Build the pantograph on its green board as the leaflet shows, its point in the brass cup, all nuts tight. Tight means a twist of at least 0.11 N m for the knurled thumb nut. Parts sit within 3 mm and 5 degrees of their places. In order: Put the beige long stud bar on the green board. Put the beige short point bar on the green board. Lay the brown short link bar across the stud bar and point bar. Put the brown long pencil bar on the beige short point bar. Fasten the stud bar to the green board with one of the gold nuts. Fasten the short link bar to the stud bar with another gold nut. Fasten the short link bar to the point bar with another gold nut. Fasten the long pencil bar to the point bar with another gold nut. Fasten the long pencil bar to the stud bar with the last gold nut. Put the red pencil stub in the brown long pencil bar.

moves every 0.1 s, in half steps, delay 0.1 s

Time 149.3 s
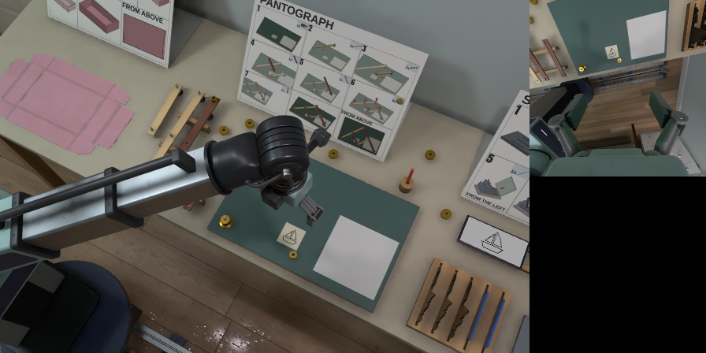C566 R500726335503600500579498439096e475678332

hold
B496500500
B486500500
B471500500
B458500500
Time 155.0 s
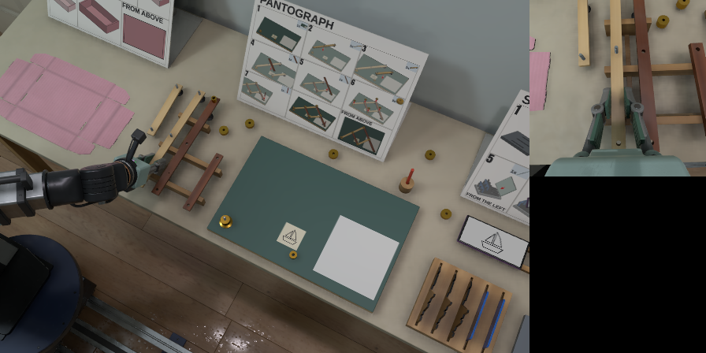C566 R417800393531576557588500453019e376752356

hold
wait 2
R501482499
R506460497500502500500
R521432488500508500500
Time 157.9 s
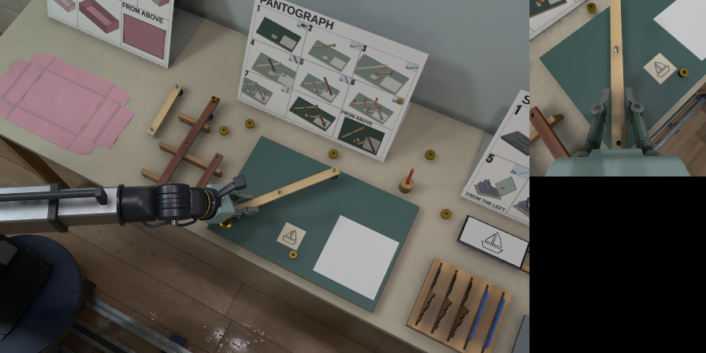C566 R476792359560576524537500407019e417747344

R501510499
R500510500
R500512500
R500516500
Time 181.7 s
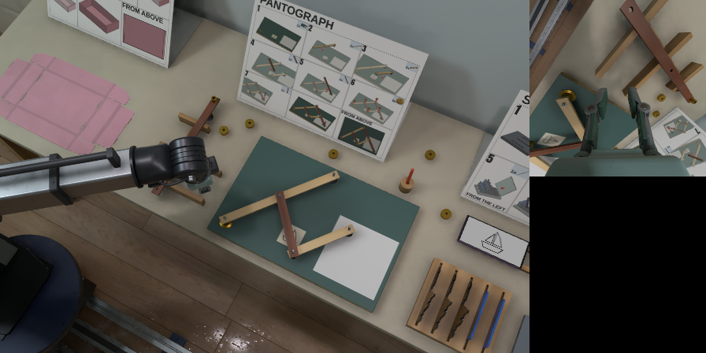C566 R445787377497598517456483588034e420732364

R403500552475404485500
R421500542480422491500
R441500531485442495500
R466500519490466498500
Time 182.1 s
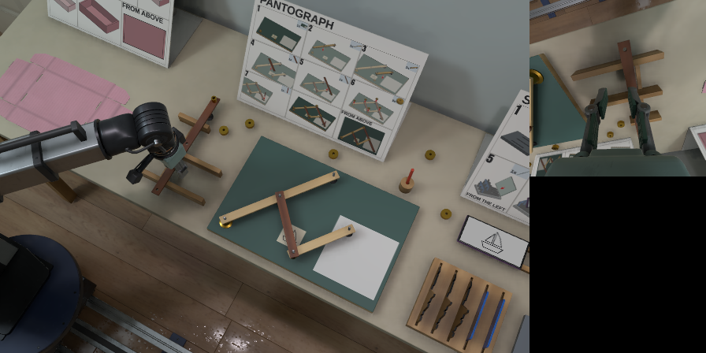C566 R430787385500600503418498557034e406731376

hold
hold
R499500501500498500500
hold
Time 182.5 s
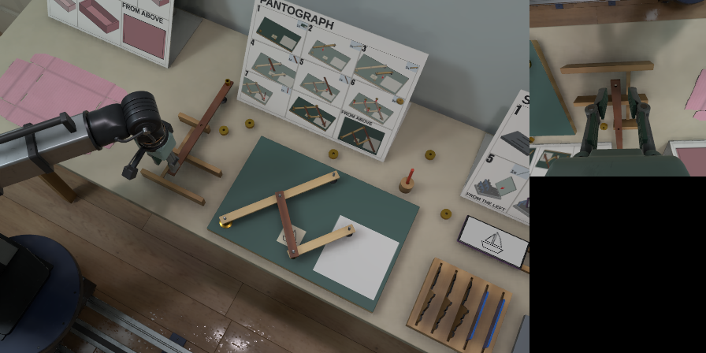C566 R427787386500600500412500548034e403731378

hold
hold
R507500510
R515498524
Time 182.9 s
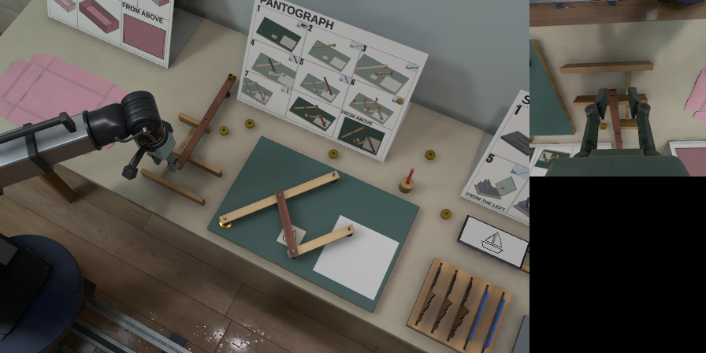C566 R427787386500600500412500547034e403731378

R527498543500498500500
R538498557
R547498566
R547498569500498500500
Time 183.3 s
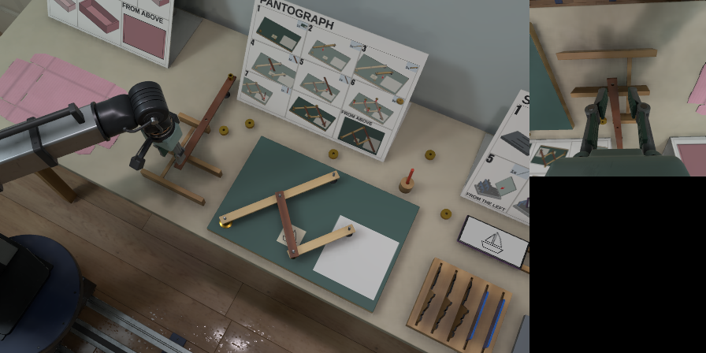C566 R431787393500600500412500547034e407731383

R540498559
R530500546500498500500
R519500529
hold
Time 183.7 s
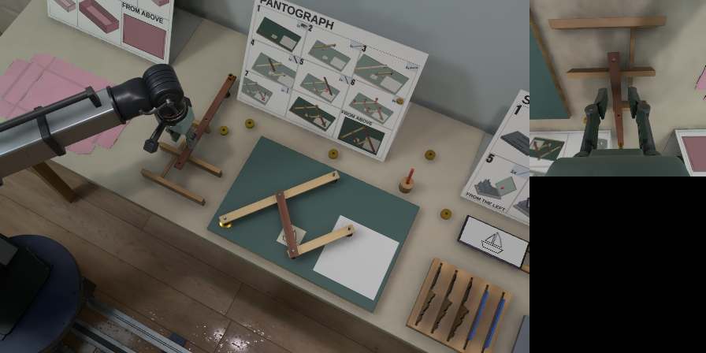C566 R438787403500600500411500546034e415731393

hold
hold
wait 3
R501514499500498500500
R503530500
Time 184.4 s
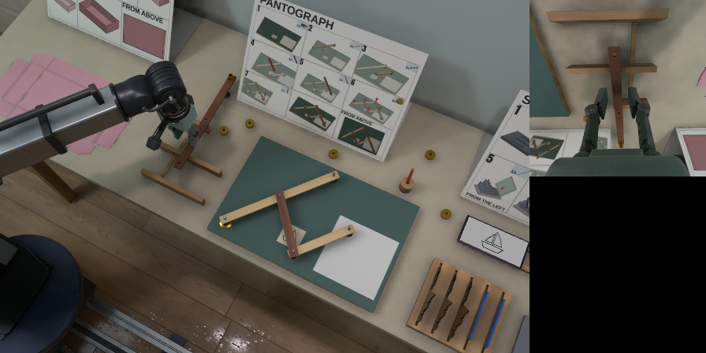C566 R438787403500600500411500546034e415731394

R504548499500496500500
R503556500
R503554500
R500548500
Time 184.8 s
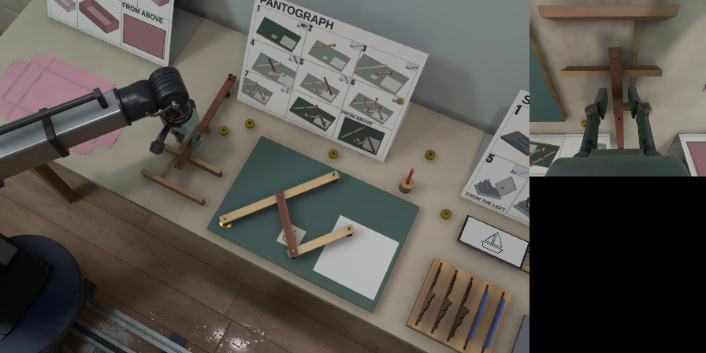C566 R439794403500600500410500544034e416738394

R500532500
hold
hold
hold
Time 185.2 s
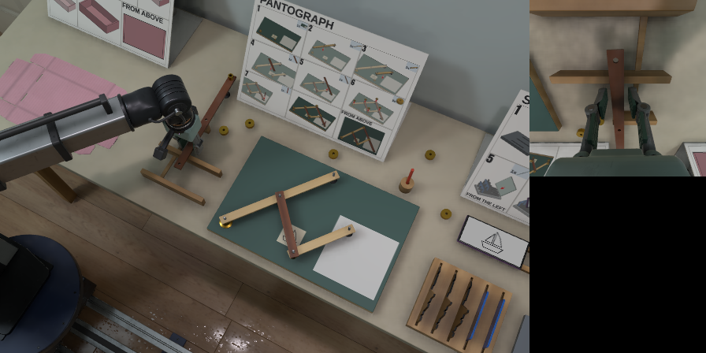C566 R439799403500600500410500544034e416741394

R500500500500500500466
hold
hold
hold
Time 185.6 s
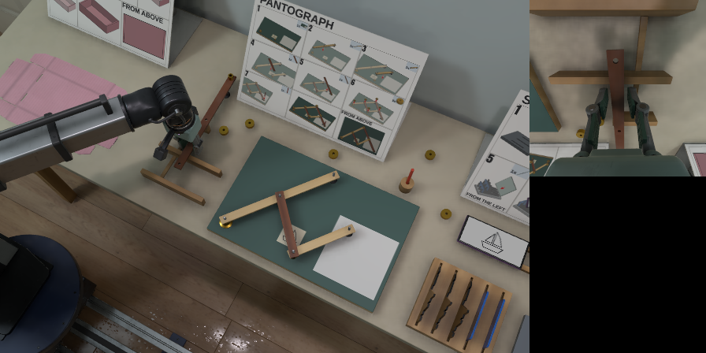C566 R439799403500600500410500544019e416741394

hold
hold
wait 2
R500482500
R500460500
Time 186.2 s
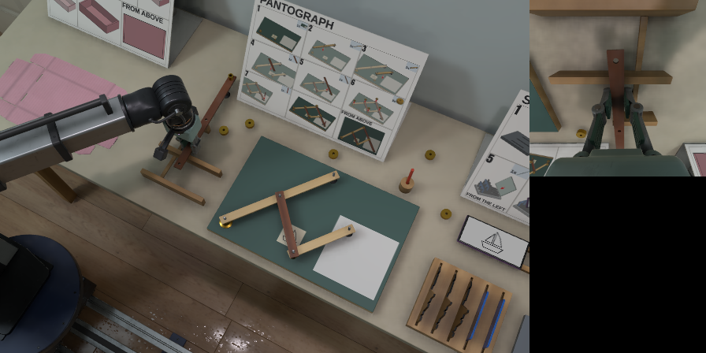C566 R439799403500600500410500544018e416741394

R503426500500502500500
R509402497500506500500
R530390488500522500500
R554396476501542499500
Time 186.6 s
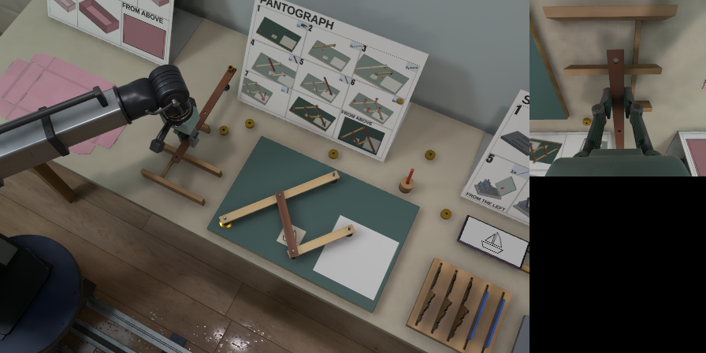C566 R440785403500600500412500547018e417729393

R580422465501562499500
R599450458501576499500
R607476456500584500500
R611490454500586500500
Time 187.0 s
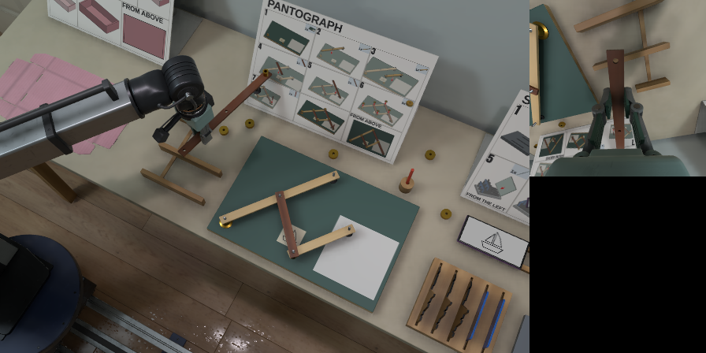C566 R454775397500600500435500576018e431721389

R613496453501588499500
R611498452501588499500
R611500452500588497500
R611500452500588497500
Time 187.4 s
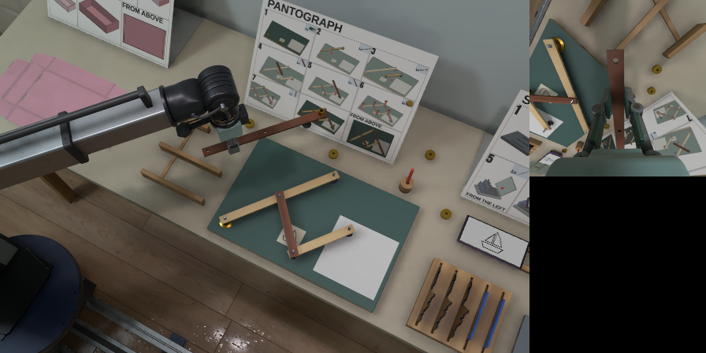C566 R472775389501600500479500598018e448720383

R613500453499588499500
R613500453500588497500
R613500453500588497500
R613500450500588497500
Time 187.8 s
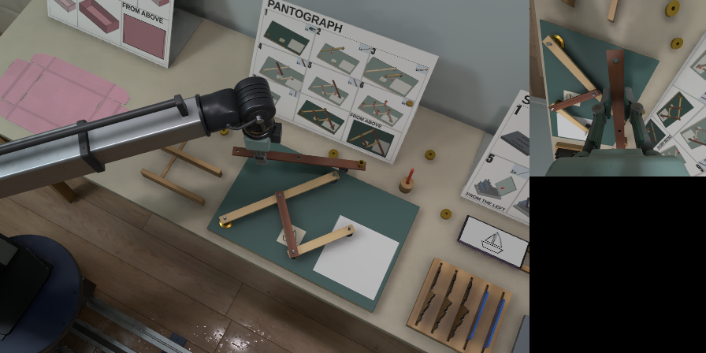C566 R490775382501600500527500596018e465720377

R613498453499588499500
R614498452499588499500
R613500453499588499500
R611502452499588499500
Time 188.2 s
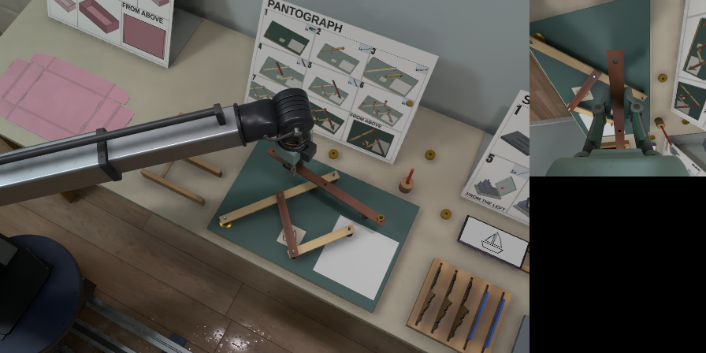C566 R508775375501600498569500572018e483720371

R611512452499588499500
R606526454499584499500
R589552462499570499500
R567574472499552499500
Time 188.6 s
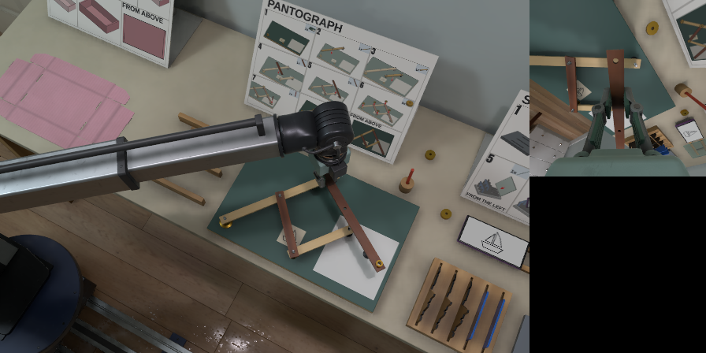C566 R525778367501600497594500534018e500723366

R541578483500532500500
R521566491
R507544496501508499500
R501522499
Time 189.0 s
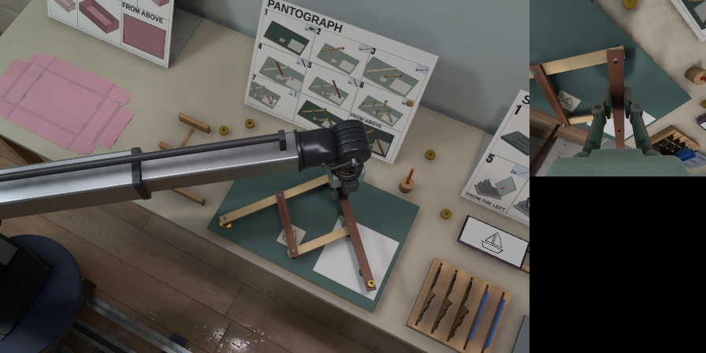C566 R530789365500600497598500521018e505733363

hold
R500502500499500499500
hold
hold
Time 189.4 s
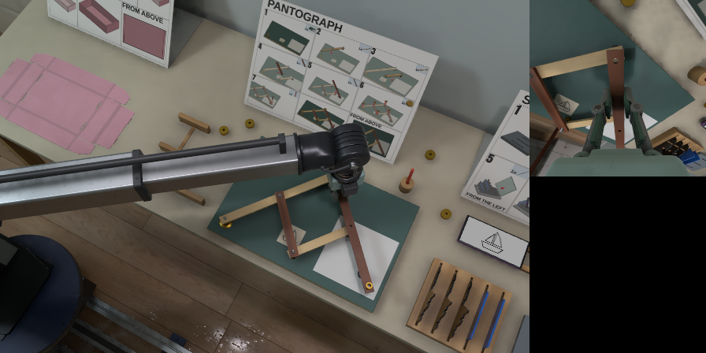C566 R530790365501600497598500520018e505734363

hold
R500500503504500502500
R498502504507500502500
R500504503507500502500
R499506501504500502500
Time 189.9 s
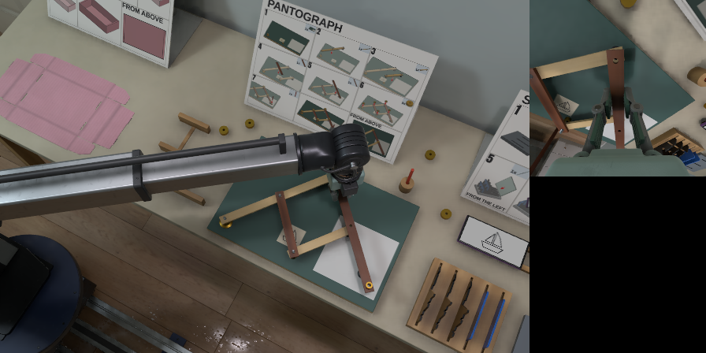C566 R530790365501600499598500520018e505734363

R500508500
R500508500
R500508500
R500508500
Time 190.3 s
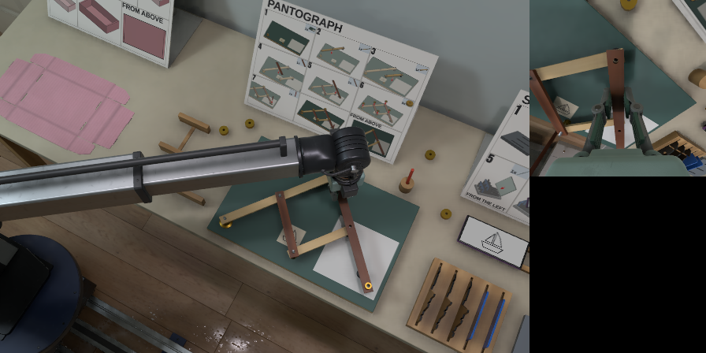C566 R530792366500600501598500520018e505735362

hold
hold
hold
hold
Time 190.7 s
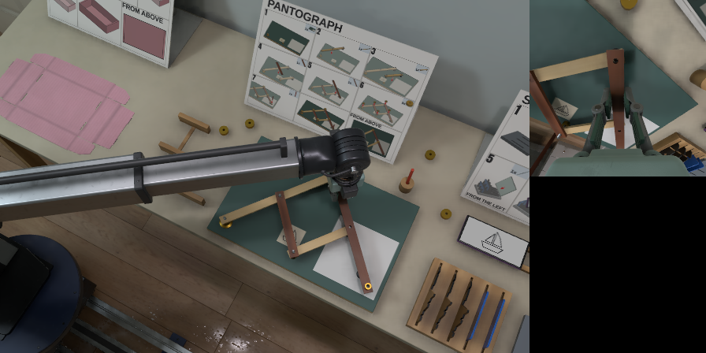C566 R530793366500600501598500520018e505736362

R501504499497500500500
R500508500
R500512500493500498500
R500514500493500498500
R500516500493500498500
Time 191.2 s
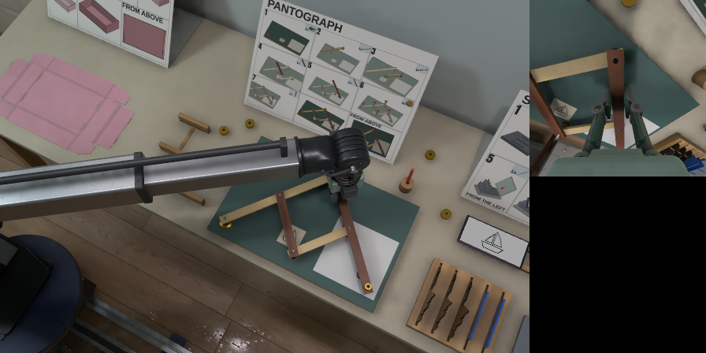C566 R530794365500600498598500520018e505737363

R500516500
hold
hold
hold
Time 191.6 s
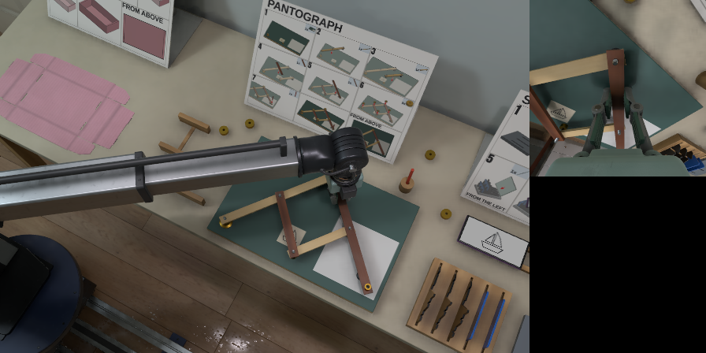C566 R530796365501600496598500520018e505739364

hold
R500500500
hold
hold
R500500500500500500516
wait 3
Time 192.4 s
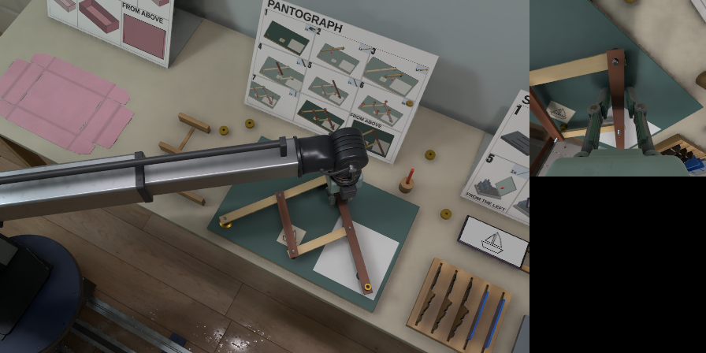C566 R530796365501600496598500520034e505739364

hold
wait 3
R499480501500498500500
R494460506500492500506
R477438522501468501500
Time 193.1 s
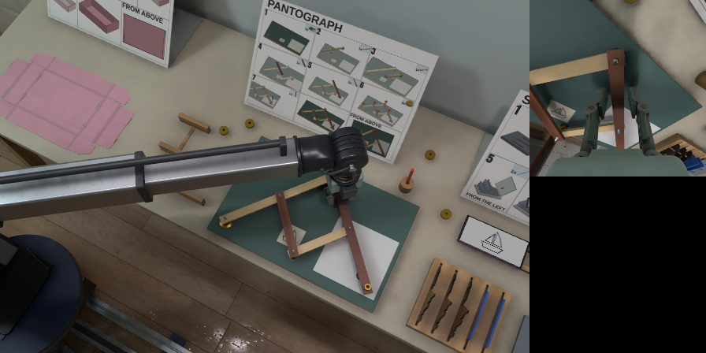C566 R530794366501600496598500521034e505737365

R458428543500438503500
R438444565500408503500
R423464579501386504500
R415484587501372504500
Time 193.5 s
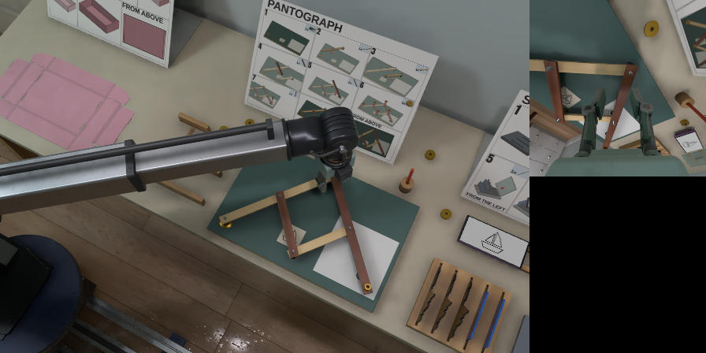C566 R522785374501600497580501559040e497728372

R410496591501366504500
R409498593501364504500
R407500594501362504500
R409500593500362503500
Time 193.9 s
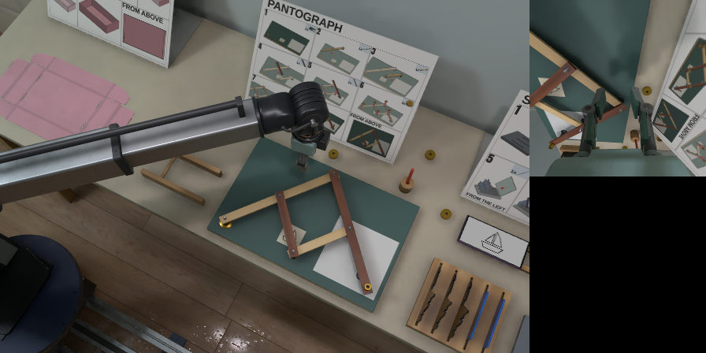C566 R509784387501600498528502596040e486728381

R409500596500362503500
R410500594501362501500
R409500593503362503500
R409500593503362503500
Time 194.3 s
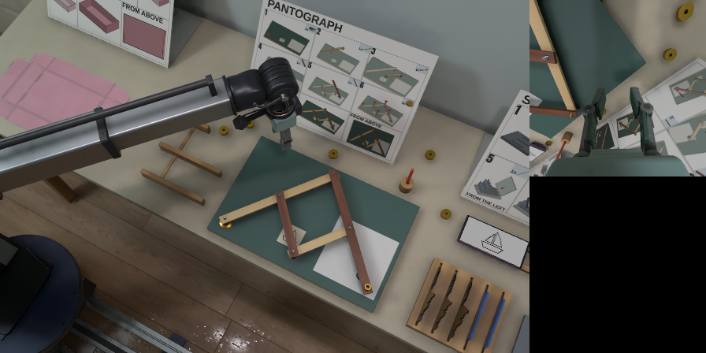C566 R495784402501600499454502589040e472728394

R410504591501366501500
R416524586501376501500
R428544575501392501500
R451558550501424501500
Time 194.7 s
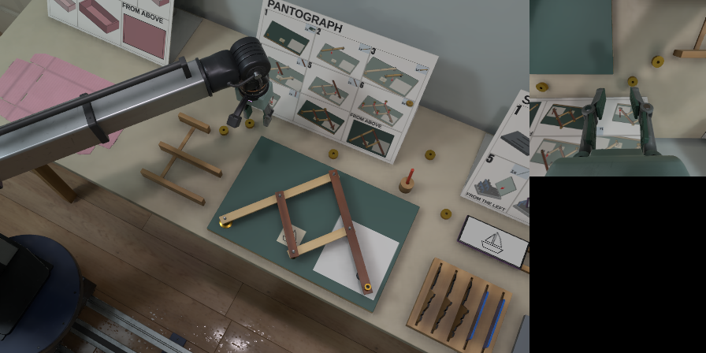C566 R479787417500600500405500530040e456730408

R472556529500456500500
R488540511
hold
hold
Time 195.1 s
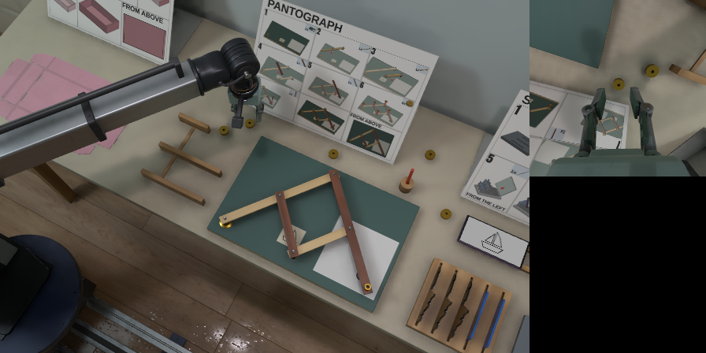C566 R476794421500600500401500511040e453737411

R499502501
hold
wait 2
R501512501501500501500
R500526503
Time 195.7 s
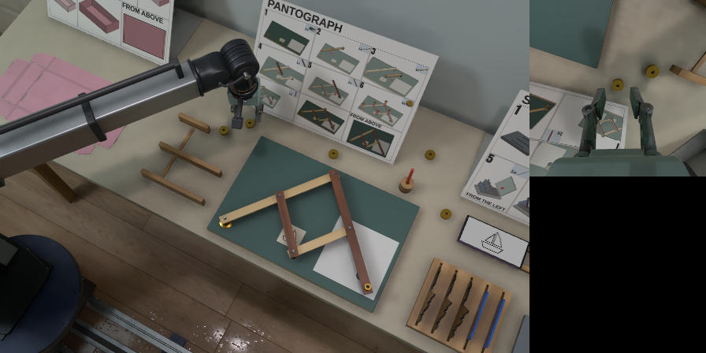C566 R476795421500600500401500511040e453737411

R500538503
R500544503
R500544503
R500540503
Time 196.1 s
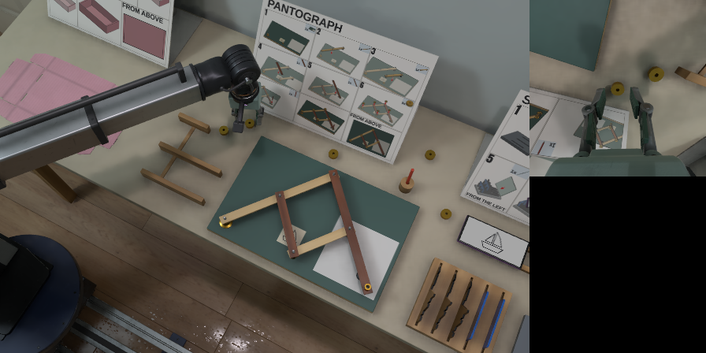C566 R476801422500600500401500511040e453743412

R500528500
R500514500
hold
hold
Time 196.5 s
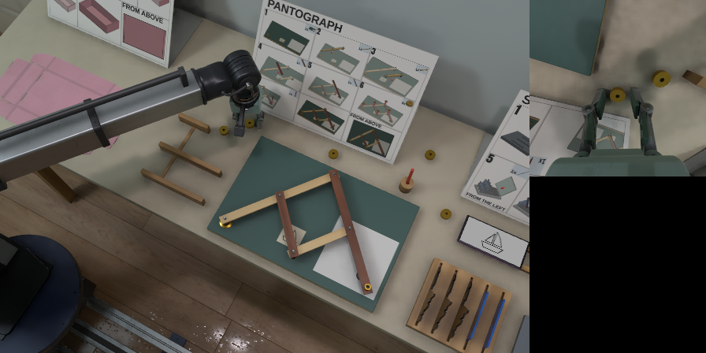C566 R476804422500600500401500511040e453746412

R500500500500500500460
hold
hold
hold
hold
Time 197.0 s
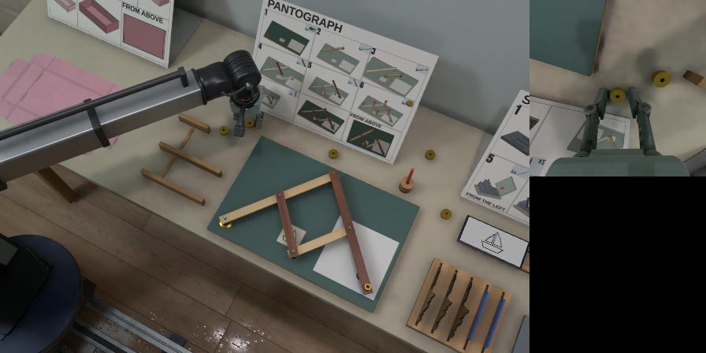C566 R476804422500600500401500511023e453746412

hold
hold
hold
R500482500
R500458497500498500500
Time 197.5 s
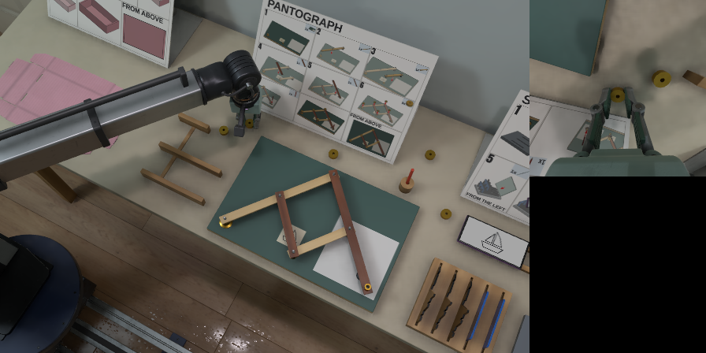C566 R476804422500600500401500511022e453746412

R497426486500490500500
R494404467500478500500
R486406433499458501500
R478420399500436500500
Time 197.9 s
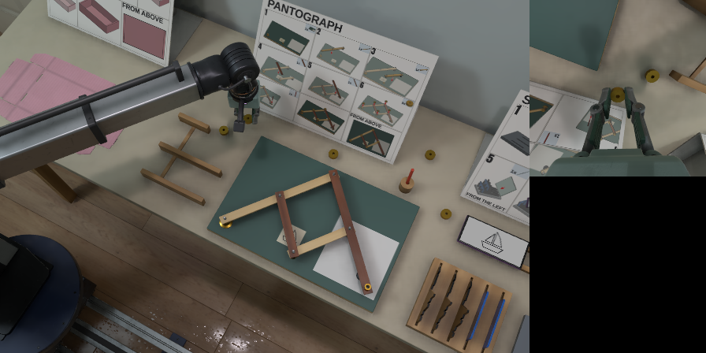C566 R475791417500600500400500501022e452734408

R473450368500418500500
R468472351500406500500
R467490341500400500500
R467496338499396499500
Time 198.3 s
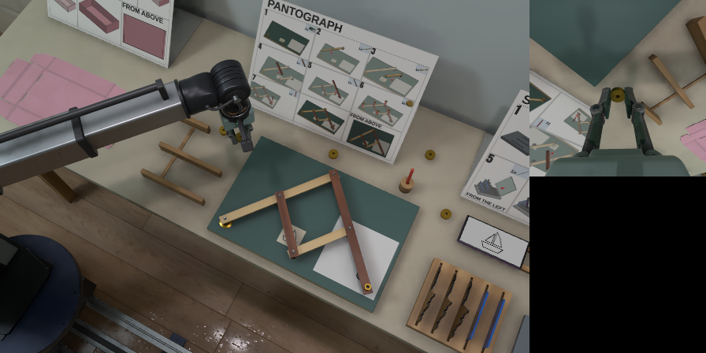C566 R470785395500600500411500455022e447729388

R467498338499396499500
R467500338499396499500
R468500345500400500500
R471500359500408500500
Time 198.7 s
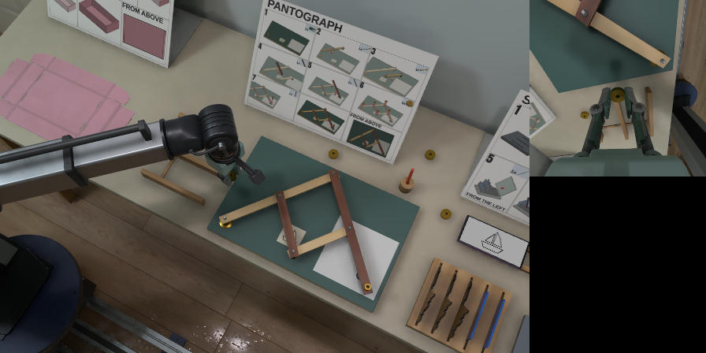C566 R465785370500600500449501414022e441729365

R476502388499426501500
R483506419497446500500
R491506453497468500500
hold
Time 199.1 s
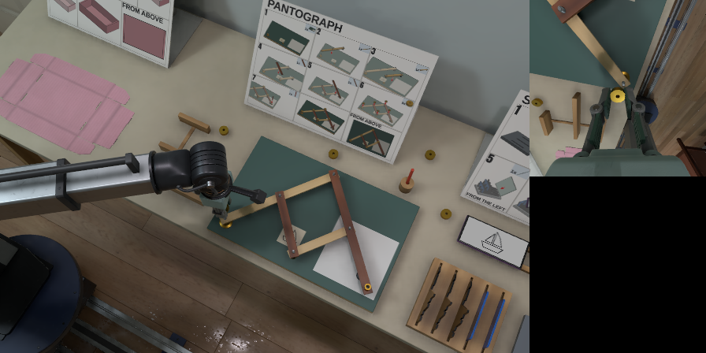C566 R462785354500600500481500402022e437729352

R497502491500494500500
hold
hold
hold
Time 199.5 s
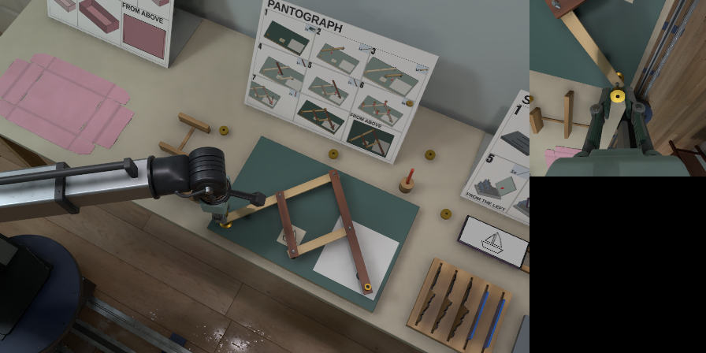C566 R462785353500600500484500401022e437729351

hold
R500506500
R501514501
R501520501
R501520501
R500520500
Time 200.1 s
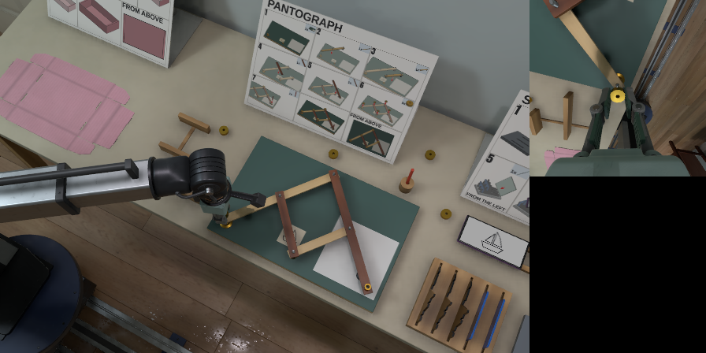C566 R462787353500600500484500401022e437731351

R500518500
R500516500
R500514500
R500512500
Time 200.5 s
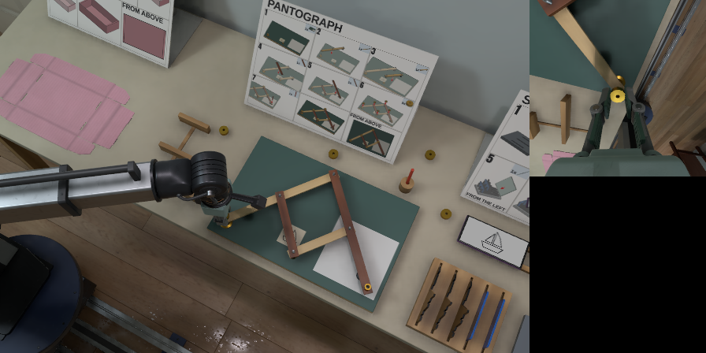C566 R462790353500600500484500401022e437734351

R500512500
hold
hold
hold
